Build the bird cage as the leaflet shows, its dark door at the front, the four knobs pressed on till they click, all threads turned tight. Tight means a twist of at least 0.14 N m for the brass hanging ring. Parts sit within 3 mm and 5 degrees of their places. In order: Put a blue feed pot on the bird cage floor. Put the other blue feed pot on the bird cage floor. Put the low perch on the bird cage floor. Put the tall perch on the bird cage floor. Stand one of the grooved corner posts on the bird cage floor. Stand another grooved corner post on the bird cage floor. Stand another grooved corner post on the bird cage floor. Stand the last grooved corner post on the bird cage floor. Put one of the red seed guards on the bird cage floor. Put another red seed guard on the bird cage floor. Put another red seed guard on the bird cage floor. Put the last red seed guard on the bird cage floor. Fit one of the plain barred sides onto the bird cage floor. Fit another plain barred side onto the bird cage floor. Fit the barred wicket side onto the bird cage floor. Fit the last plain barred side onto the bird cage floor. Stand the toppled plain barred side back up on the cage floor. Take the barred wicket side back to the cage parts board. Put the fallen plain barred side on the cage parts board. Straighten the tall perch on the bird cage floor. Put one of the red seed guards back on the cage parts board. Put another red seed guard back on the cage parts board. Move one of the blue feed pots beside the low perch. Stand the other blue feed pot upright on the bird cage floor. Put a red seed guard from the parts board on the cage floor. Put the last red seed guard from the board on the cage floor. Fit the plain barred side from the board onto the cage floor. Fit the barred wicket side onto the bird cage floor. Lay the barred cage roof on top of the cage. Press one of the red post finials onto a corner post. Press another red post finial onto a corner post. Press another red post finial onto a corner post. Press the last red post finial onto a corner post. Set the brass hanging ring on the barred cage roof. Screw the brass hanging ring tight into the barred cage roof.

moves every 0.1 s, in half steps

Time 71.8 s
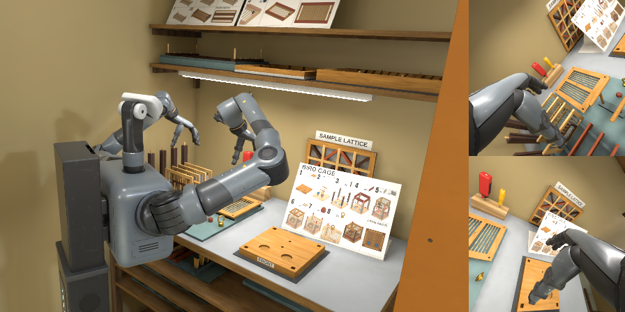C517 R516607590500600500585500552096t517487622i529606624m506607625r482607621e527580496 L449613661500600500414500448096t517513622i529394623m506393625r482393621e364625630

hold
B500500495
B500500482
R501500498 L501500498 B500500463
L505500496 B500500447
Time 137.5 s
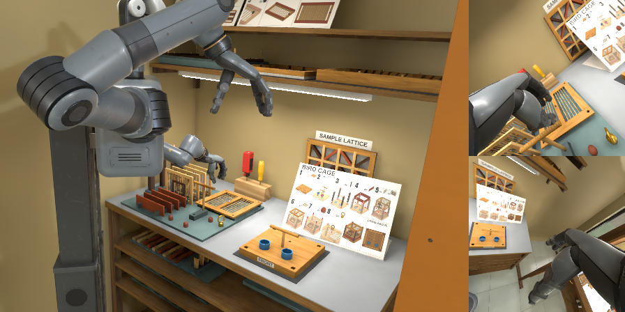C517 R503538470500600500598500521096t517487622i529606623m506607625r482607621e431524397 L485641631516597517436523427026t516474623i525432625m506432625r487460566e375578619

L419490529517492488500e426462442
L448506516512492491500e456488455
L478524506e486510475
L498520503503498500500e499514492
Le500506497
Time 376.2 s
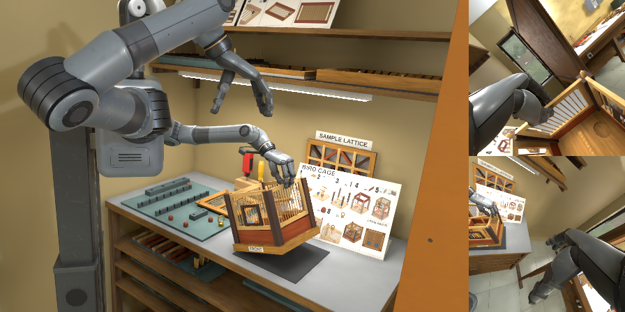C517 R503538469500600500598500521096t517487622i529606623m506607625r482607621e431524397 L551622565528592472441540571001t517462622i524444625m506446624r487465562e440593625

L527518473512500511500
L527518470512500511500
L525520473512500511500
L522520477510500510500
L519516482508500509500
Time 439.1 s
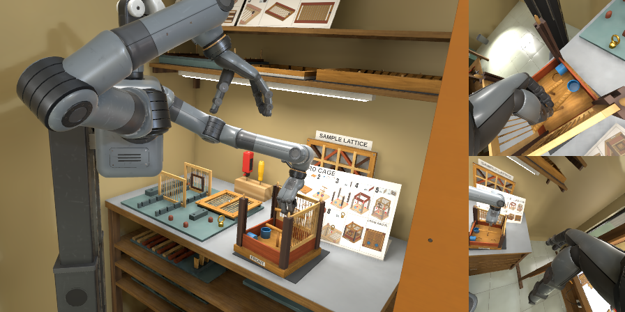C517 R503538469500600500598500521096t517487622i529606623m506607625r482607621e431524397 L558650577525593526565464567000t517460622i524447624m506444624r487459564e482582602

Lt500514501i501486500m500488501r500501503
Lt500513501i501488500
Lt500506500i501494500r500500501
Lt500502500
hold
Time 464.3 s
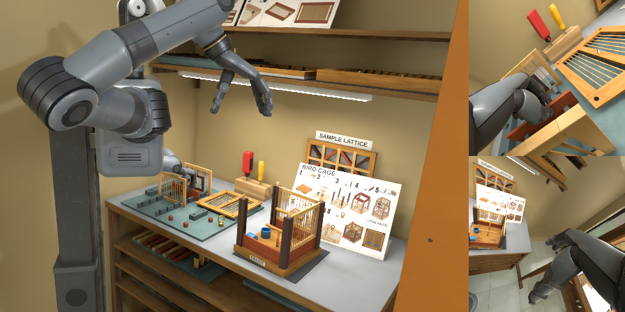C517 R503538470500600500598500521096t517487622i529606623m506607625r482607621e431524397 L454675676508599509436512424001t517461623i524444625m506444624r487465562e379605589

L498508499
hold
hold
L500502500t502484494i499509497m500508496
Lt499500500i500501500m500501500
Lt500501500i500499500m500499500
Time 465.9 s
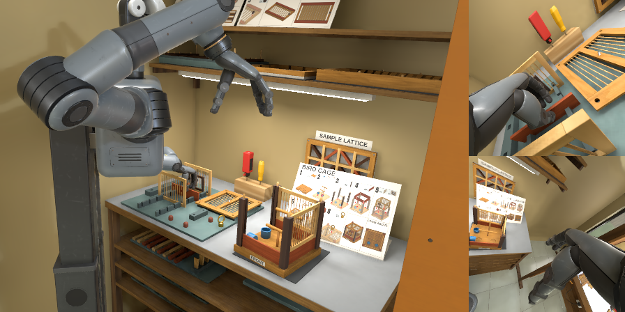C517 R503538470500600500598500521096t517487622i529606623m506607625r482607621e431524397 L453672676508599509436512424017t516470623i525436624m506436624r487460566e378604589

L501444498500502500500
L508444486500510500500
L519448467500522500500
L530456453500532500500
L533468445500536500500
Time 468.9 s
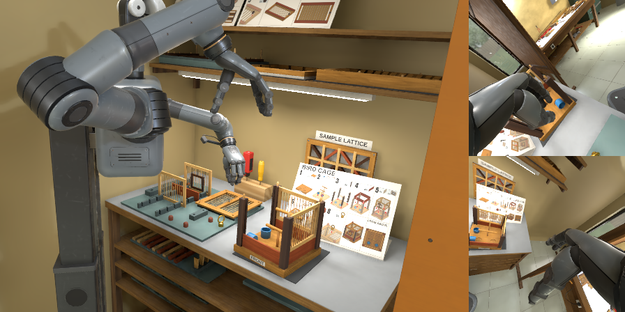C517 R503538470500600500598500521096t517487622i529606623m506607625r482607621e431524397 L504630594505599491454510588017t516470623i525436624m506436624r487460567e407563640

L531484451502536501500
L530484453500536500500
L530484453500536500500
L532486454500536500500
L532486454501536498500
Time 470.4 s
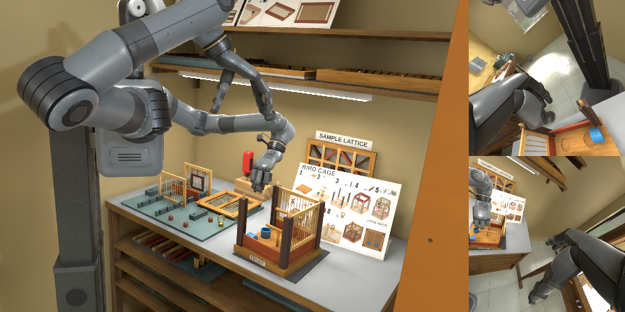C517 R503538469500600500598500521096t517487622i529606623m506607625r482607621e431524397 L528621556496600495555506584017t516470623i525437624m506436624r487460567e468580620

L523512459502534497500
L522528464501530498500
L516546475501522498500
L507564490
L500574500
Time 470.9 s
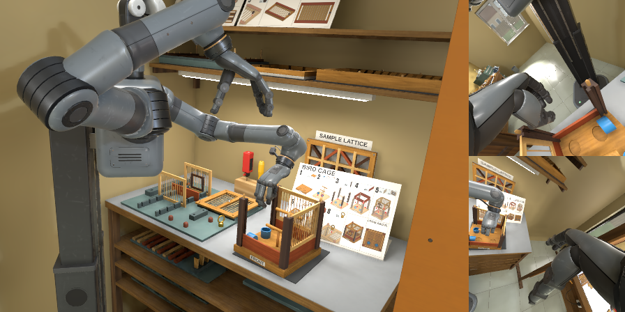C517 R503538469500600500598500521096t517487622i529606623m506607625r482607621e431524397 L532634550496600497570504571017t516470623i525437624m506436624r487460567e477582609

L499576502
L499576502
L500576500
L501574498e502514481
L500572500
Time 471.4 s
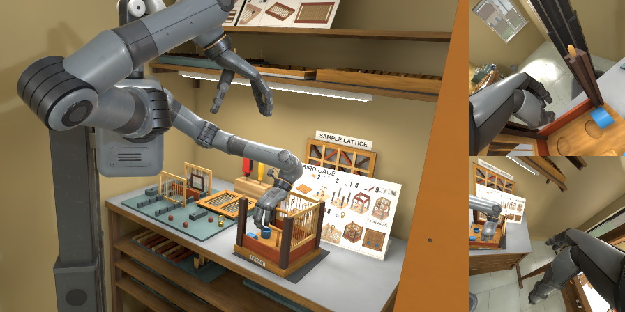C517 R503538469500600500598500521096t517487622i529606623m506607625r482607621e431524397 L532655550497600497570504571017t516470623i525437624m506436624r487460567e476588604

L500562500
L500546500
L500528500
hold
hold
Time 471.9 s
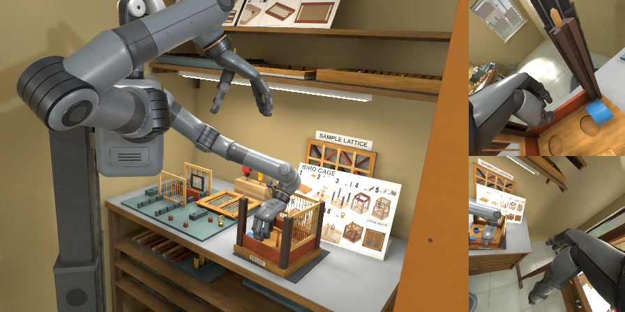C517 R503538469500600500598500521096t517487622i529606623m506607625r482607621e431524397 L532664550497600497570504571017t516470623i525437624m506436624r487460567e477591599

hold
hold
hold
L500518500
L502536501499498502500
L502538501
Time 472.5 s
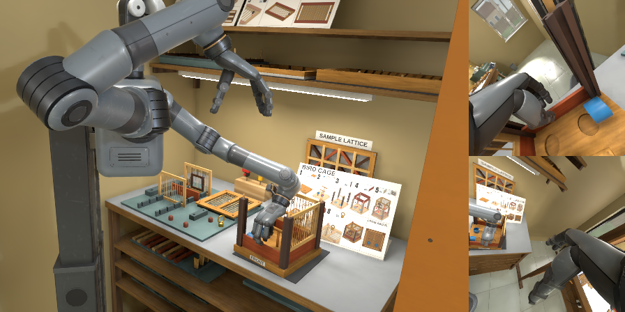C517 R503538469500600500598500521096t517487622i529606623m506607625r482607621e431524397 L532668550496600497569505572017t516470623i525437624m506436624r487460567e477591597

L502528501
L500516500
hold
hold
hold
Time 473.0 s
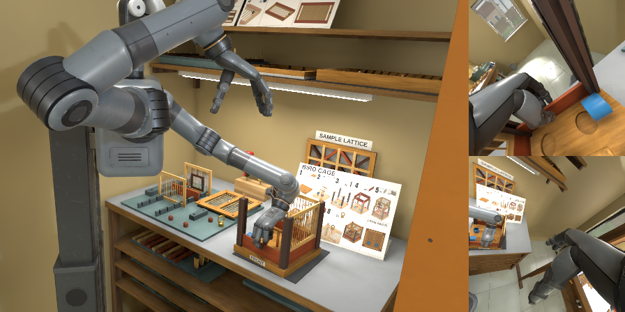C517 R503538469500600500598500521096t517487622i529606623m506607625r482607621e431524397 L532671550496600497569505572017t516470623i525437624m506436624r487460567e477592595

Lt500498500i500501500m500502500
Lt500496500i500504500m500505500
Lt500496500
Lt500496500i500504500m500505500
Lt500496500i500504500m500505500
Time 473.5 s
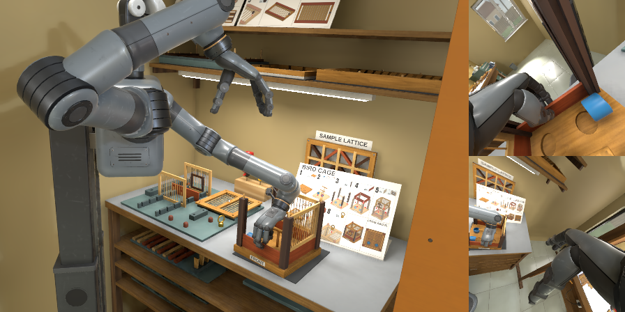C517 R503538469500600500598500521096t517487622i529606623m506607625r482607621e431524397 L532671550496600497569505572007t517465623i525441624m506442625r487460567e477592595

Lt500496500i500504500m500505500
Lt500496500i500504500m500499500
Lt500501500m500499499
Lt502488496i500505498m500507497r500499499
Lt503476490i499511495m500514494r500500497
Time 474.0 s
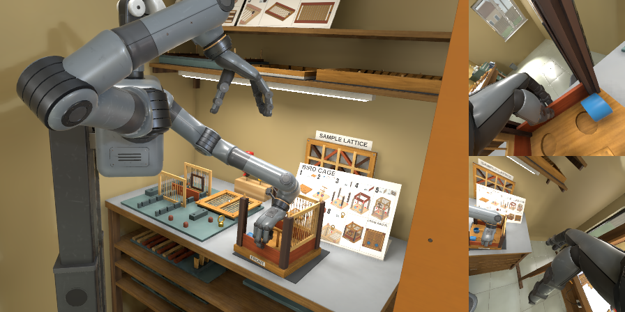C517 R503538469500600500598500521096t517487622i529606623m506607625r482607621e431524397 L532671550496600497569505572003t517463623i524444625m506444624r487460566e477592595

Lt505468484i499516493m500517492
Lr500500497
Lr500500497
Lt505470485r500500497
Li499516493m500516491r500500497
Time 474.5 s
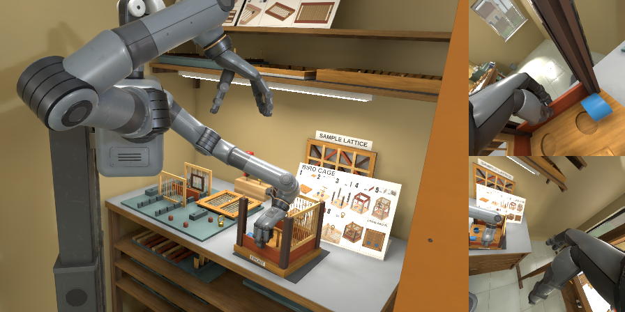C517 R503538469500600500598500521096t517487622i529606623m506607625r482607621e431524397 L532671550496600497570505572001t516461623i524444624m506444625r487460561e477592595

Lt506471486r500504500
hold
hold
Lr500501501
Lr500501501
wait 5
L499480502
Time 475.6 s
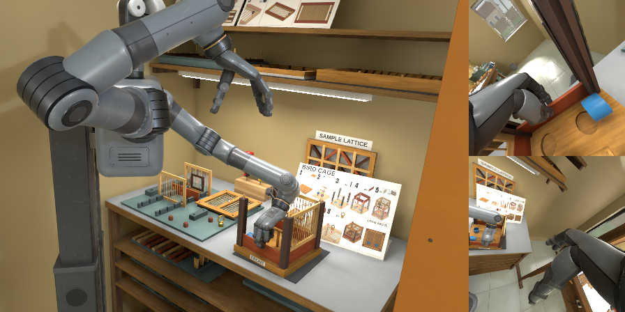C517 R503538469500600500598500521096t517487622i529606623m506607625r482607621e431524397 L532671550496600497570505572001t517462623i524444624m506444624r487465562e477592595

L499460502
L499452502
L499450502
L502448501500500500500
L502446501
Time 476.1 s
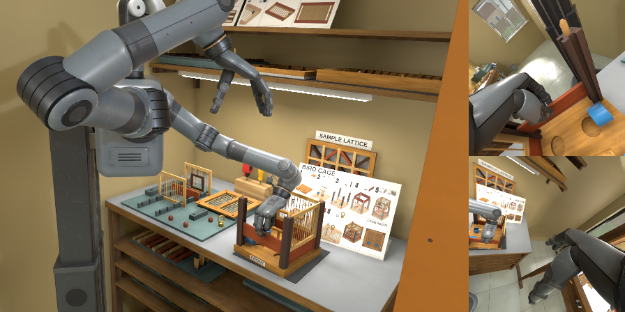C517 R503538469500600500598500521096t517487622i529606623m506607625r482607621e431524397 L532659550497600497570505572001t517462623i524444624m506444624r487465562e476590601

L500448500
L500448500e503482520
L500448500e504480518
L500448500
L499448502
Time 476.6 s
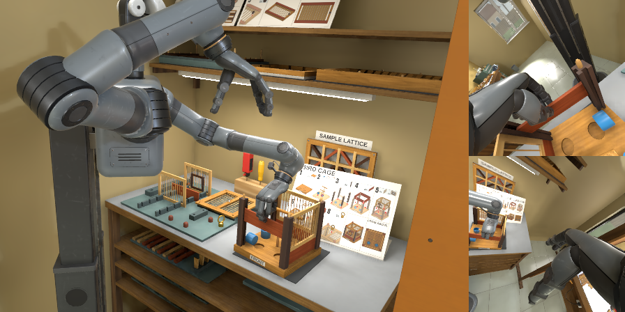C517 R503538469500600500598500521096t517487622i529606623m506607625r482607621e431524397 L532644550497600497570504572001t517462623i524444624m506444624r487465562e476585606

L500448500
L500448500
L500448500
L500448500
L499448502
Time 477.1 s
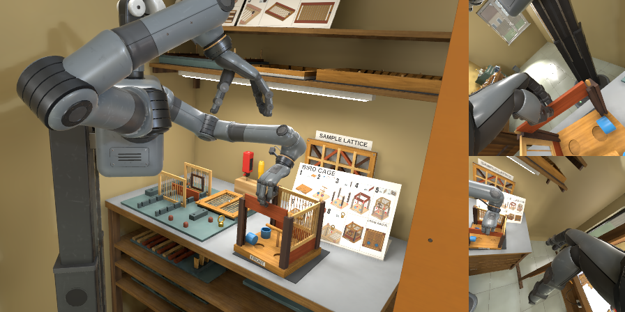C517 R503538469500600500598500521096t517487622i529606623m506607625r482607621e431524397 L532630550497600497569505572001t517462623i524444624m506444624r487465563e477582609

L500446500
L496448502
L483448512
L465450527e479478542
L445458544500498500500e458464566
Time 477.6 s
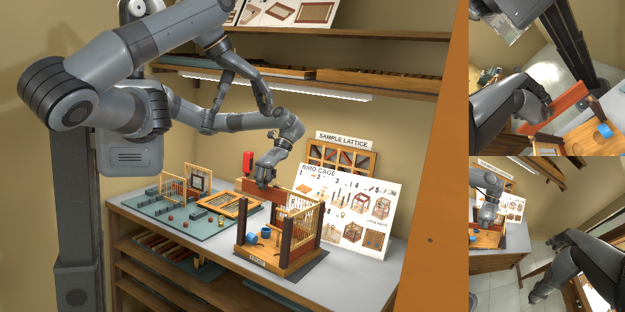C517 R503538469500600500598500521096t517487622i529606623m506607625r482607621e431524397 L528615553497600497569504572001t517462623i524444624m506445624r487465562e475577615

L427468558e440466575
L418480564499498502500e423478570
L417488565e416482562
L417494565500498503500e413474557
L417498565500498503500e407470551
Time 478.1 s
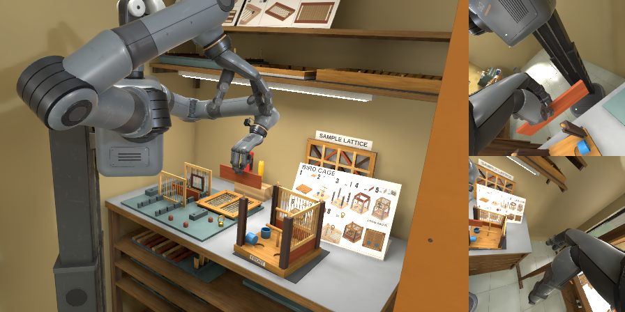C517 R503538470500600500598500521096t517487622i529606623m506607625r482607621e431524397 L507610570497600497568504574001t517462623i524444624m506445624r487465562e454569634

L419500565
L418504566
L420510568
L420516568
L423520567
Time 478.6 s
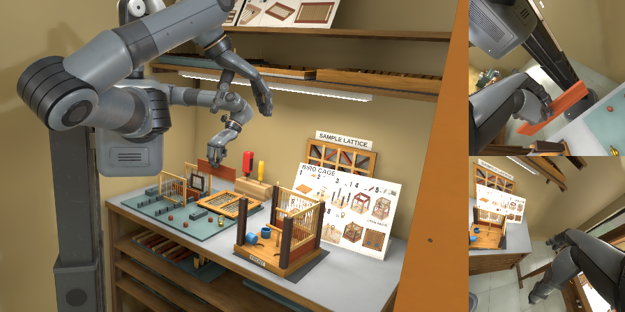C517 R503538470500600500598500521096t517487622i529606623m506607625r482607621e431524397 L485611588497600496567505574001t517462623i524444624m506445624r487465562e428555643

L426524567
L427530568e445384487
L430536568
L434540566
L435544564502502501500
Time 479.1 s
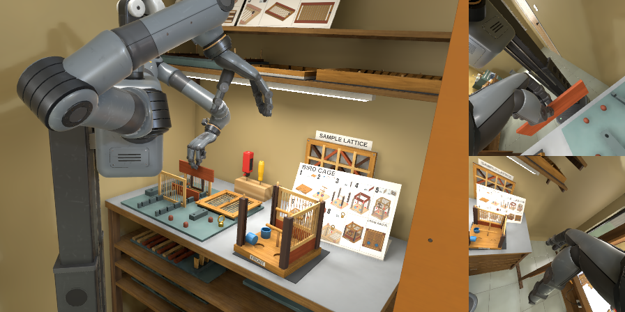C517 R503538469500600500598500521096t517487622i529606623m506607625r482607621e431524397 L465621607497600496567505574001t517462623i524444624m506445624r487465562e415526639

L435548564
L435552564500502500500
L436552562
L436552562
L435552561
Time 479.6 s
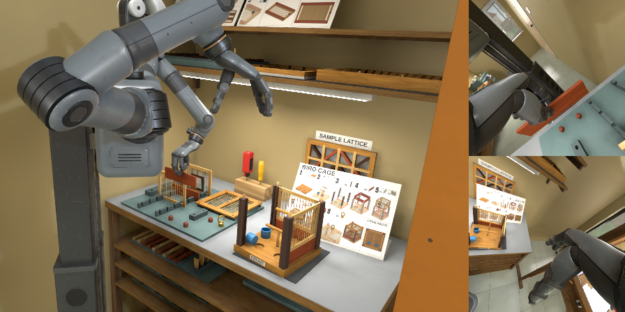C517 R503538470500600500598500521096t517487622i529606623m506607625r482607621e431524397 L447635624497600496568505573001t517462623i524444624m506445624r487465562e415519636

L434552558
L433552557
L434552558
L437556555
L439562552
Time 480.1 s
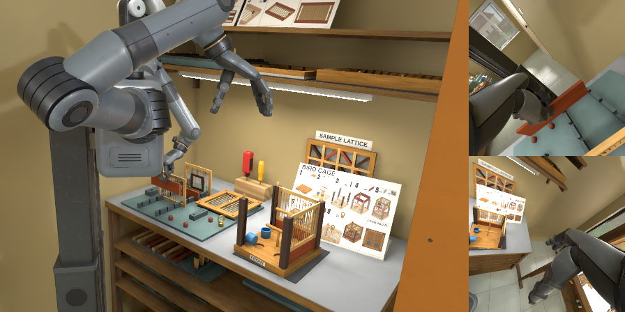C517 R503538469500600500598500521096t517487622i529606623m506607625r482607621e431524397 L428650640496600496568505573001t517462623i524444624m506445624r487465563e413526639

L449566542503502500500
L461564529
L481552516
L494536505
L502518501
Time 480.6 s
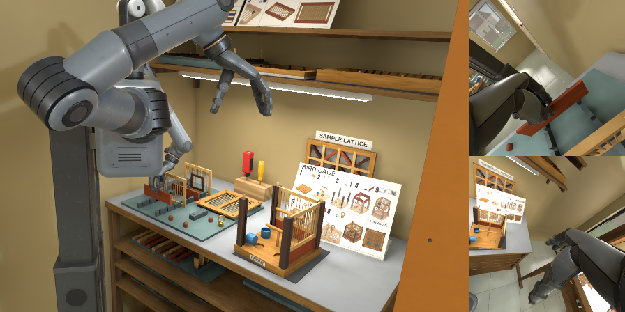C517 R503538470500600500598500521096t517487622i529606623m506607625r482607621e431524397 L419665647496600497569505572001t517462623i524444624m506445624r487465563e408541641

hold
hold
hold
hold
L502506501499498502500
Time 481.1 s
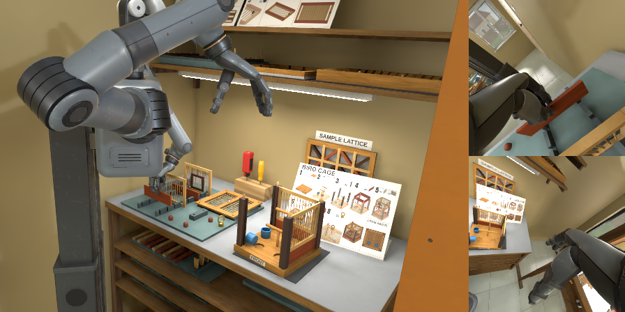C517 R503538469500600500598500521096t517487622i529606623m506607625r482607621e431524397 L420666648496600497569505572001t517462623i524444624m506445624r487465562e408541641

L502512501498494503500
L502510501498496503500
L500504500
hold
hold
hold
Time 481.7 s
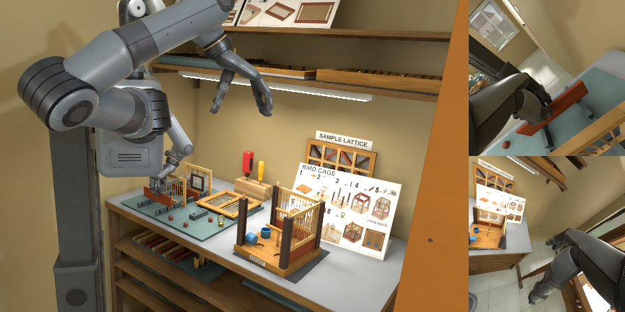C517 R503538470500600500598500521096t517487622i529606623m506607625r482607621e431524397 L420668648495600496567507574001t517462623i524444624m506445624r487465563e407545641

hold
hold
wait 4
L498506499
L500512500
L500516500
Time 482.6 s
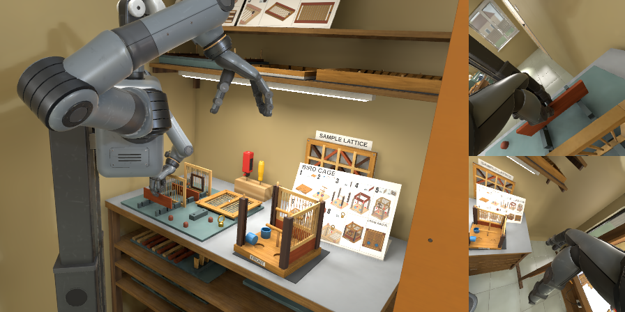C517 R503538469500600500598500521096t517487622i529606623m506607625r482607621e431524397 L420670648495600495567507574001t517462623i524444624m506445624r487465562e407546641

L500516500
hold
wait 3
L500500500
hold
hold
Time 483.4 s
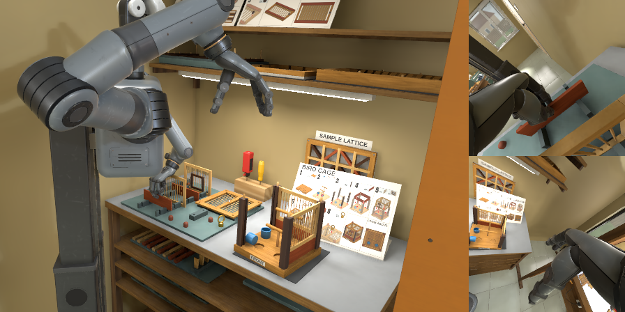C517 R503538470500600500598500521096t517487622i529606623m506607625r482607621e431524397 L420671648495600496567507574001t517462623i524444624m506445624r487465563e406549641

hold
L500508500
L500516500
L500516500
L500514500
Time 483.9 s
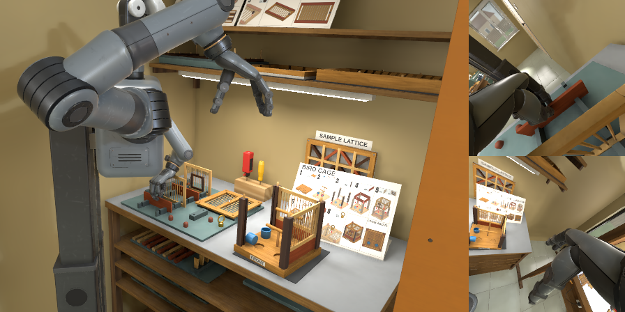C517 R503538470500600500598500521096t517487622i529606623m506607625r482607621e431524397 L420674648495600495567507574001t517462623i524444624m506445624r487465562e406551641

L500508500
hold
hold
Lt504477490i499512495m500512494
Lt501492497i500504498m500504498
Lt500501500i500499500m500499500
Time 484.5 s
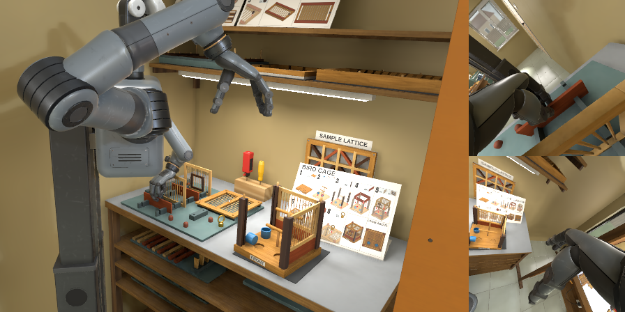C517 R503538469500600500598500521096t517487622i529606623m506607625r482607621e431524397 L420675648495600496567507574002t517463623i524443624m506445624r487465562e406552641

Lt500501500i500499500m500499500
Lt500501500i500498500m500498500
Lt500502500i500498500m500498500
Lt500505500i500495500m500494500r500499501
Lt500505500r500497502
Lr500497503
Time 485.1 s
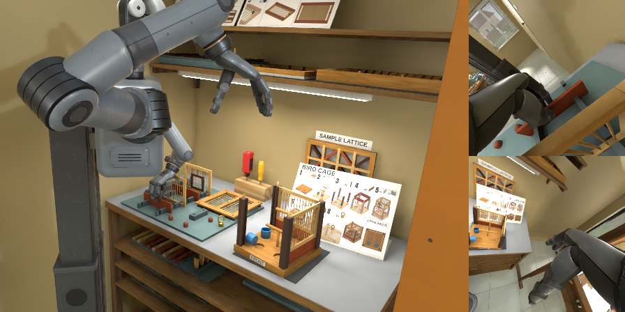C517 R503538470500600500598500521096t517487622i529606623m506607625r482607621e431524397 L420675648495600496567507574013t517468623i525438625m506439624r487463563e406552641

Lr500497503
L501496498r500498502
L501478498
L500458500
L498454499
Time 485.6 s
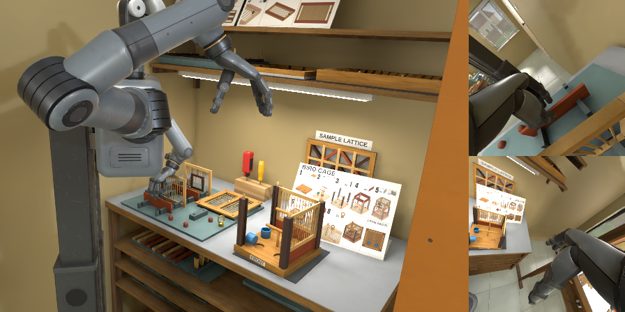C517 R503538470500600500598500521096t517487622i529606623m506607625r482607621e431524397 L420670648495600496567507574016t517469623i525437625m506437625r487460566e406547641

L498462499
L500478500
hold
hold
hold
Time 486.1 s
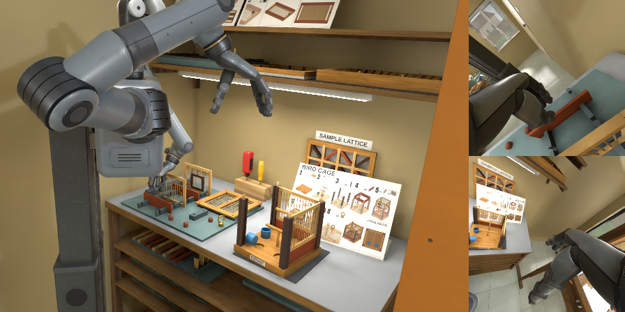C517 R503538469500600500598500521096t517487622i529606623m506607625r482607621e431524397 L420665647495600496567507574016t517469623i525437625m506437625r487460566e407542641

Lt499501501i500498501
Lt499510502i501488502m500507494
Lt499525502i502473502m500518477
Lt500535499i503464499m500519461
Lt501532497i503472497m500508463
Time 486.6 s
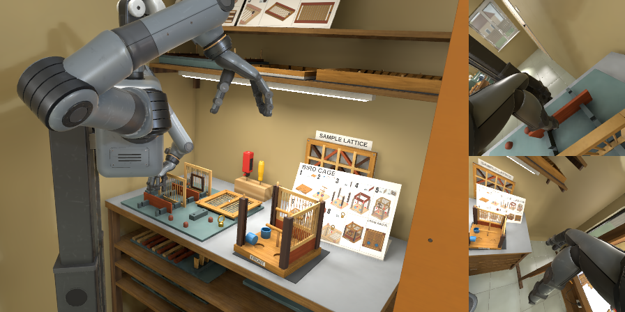C517 R503538469500600500598500521096t517487622i529606623m506607625r482607621e431524397 L420665647495600496567507574042t516492626i527411627m506455601r487460566e407542641

Lt501521496i502484496m500502478
Lm500501491
Lm500501494
hold
Lt500501500
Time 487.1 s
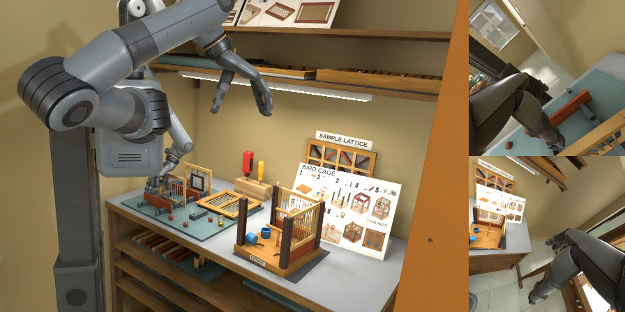C517 R503538469500600500598500521096t517487622i529606623m506607625r482607621e431524397 L420665648495600496567507574068t517512622i529399625m506457575r487460566e407542641

hold
hold
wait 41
L501478498t500489502i500502500
L504452498500498500500t500484502i499508500
L512428497500494500500t500483501i499509500
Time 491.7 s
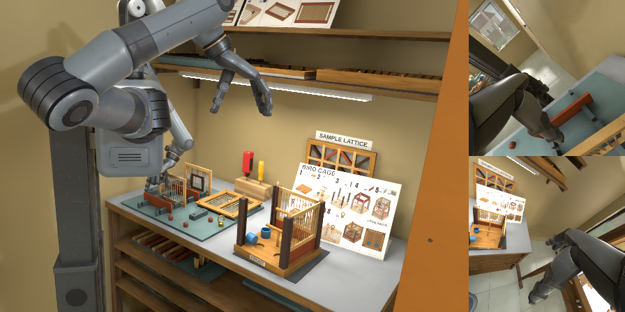C517 R503538470500600500598500521096t517487622i529606623m506607625r482607621e431524397 L420660648495600496567507574058t517504624i528402626m506457575r487460566e409536641

L523414492500490497500t500488500i499508499
L548418486501482496500t500489500i499508499
L570430482502472494500t500492500i499510500
L583452479502466494500t500493500i499511500
L588470478502464494500t500492499i500506500m500500499
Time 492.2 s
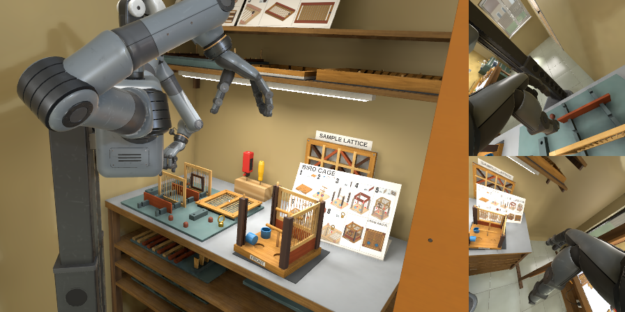C517 R503538469500600500598500521096t517487622i529606623m506607625r482607621e431524397 L435640644500600498550502586033t517487624i527418625m506457575r487460566e415518636

L589484477502464494500t500501500i500501500m500499500
L592490476503462492500t500502500i500503500
L592496474503462492500t501490499i499515498m500500499r500499498
L593498472503464492500t500499500i500502500m500500501r500499500
L593500469505464494500r500500501
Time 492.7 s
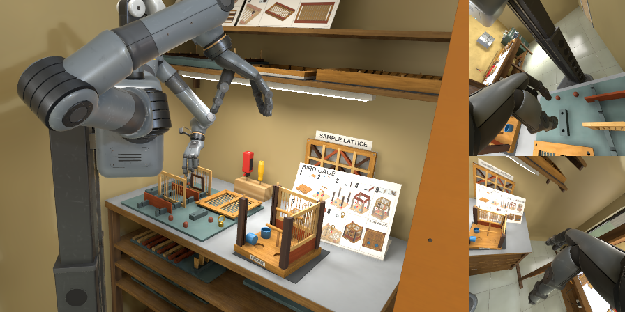C517 R503538469500600500598500521096t517487622i529606623m506607625r482607621e431524397 L460638637506600503518497598021t518480623i526429624m506456574r487460565e414522638

L593500469505464494500m500500501
L592498466505464494500
L592496464505462494500
L591496461503462492500
L590494460503464492500
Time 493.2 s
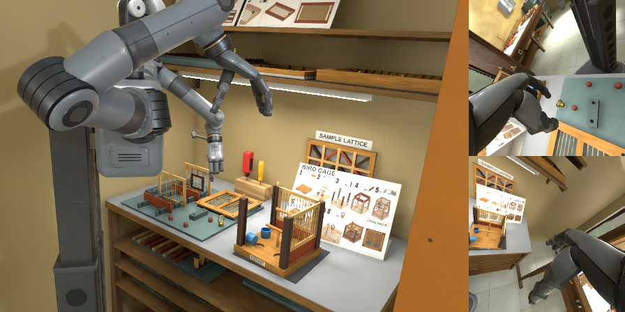C517 R503538470500600500598500521096t517487622i529606623m506607625r482607621e431524397 L486637628508599509482492598029t517485624i526423625m506456575r487460567e414531641

L587492457503464492500
L581494455503464492500
L573494452502464491500
L566494452503462490500
L556496452501462488500
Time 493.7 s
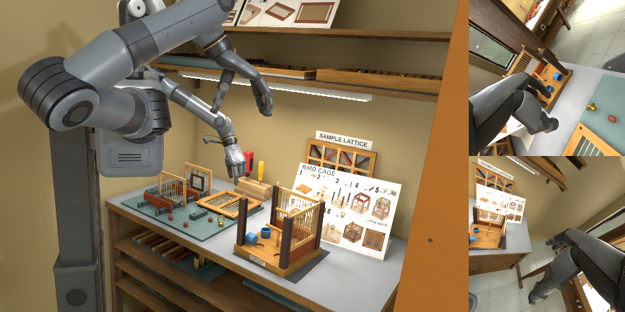C517 R503538470500600500598500521096t517487622i529606623m506607625r482607621e431524397 L507636616510598515449492586029t517485624i526423625m506456575r487460567e416543643

L546498452500464487500e500540503
L533502455500466487500
L525506456501466486500
L517510458499466484500
L511514461498466483500
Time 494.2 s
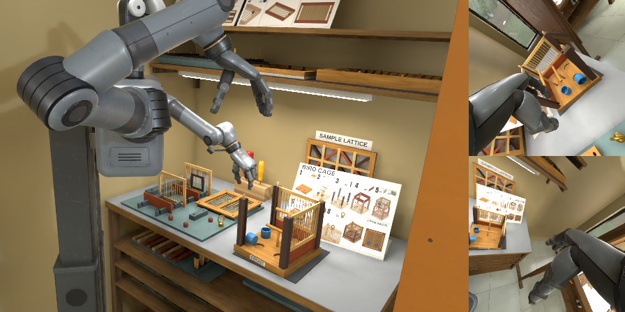C517 R503538469500600500598500521096t517487622i529606623m506607625r482607621e431524397 L517636603515597518423500564029t517485624i526423625m506456575r487460567e414558642

L507520468499466482500
L504526471500466480500
L506536472500468480500
L513548472500468480500
L530566470502472481500
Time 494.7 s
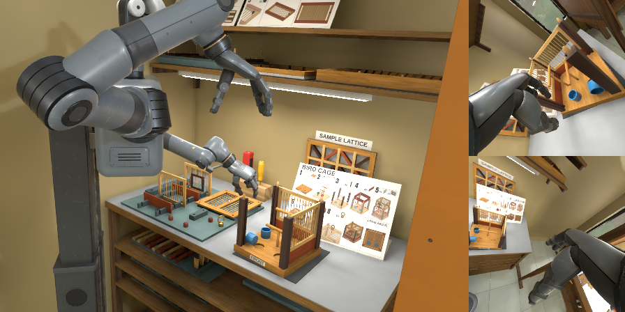C517 R503538470500600500598500521096t517487622i529606623m506607625r482607621e431524397 L520644595526594522409516537029t517485624i526423625m506456575r487460567e404590627

L546578465502478484500
L555578463503486490500
L555568469502494494500
L544552478
L528534486
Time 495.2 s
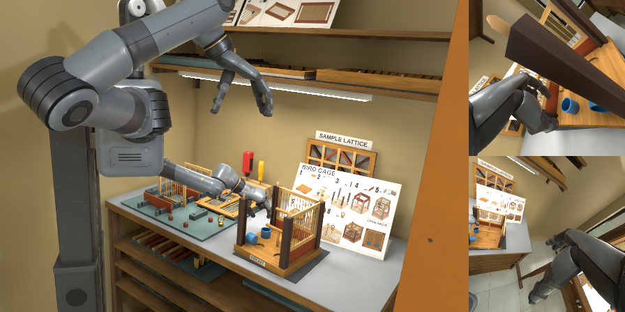C517 R503538469500600500598500521096t517487622i529606623m506607625r482607621e431524397 L534662586531591526407524526029t517485624i526423625m506456575r487460567e412611606

L513516492
hold
hold
hold
hold
hold
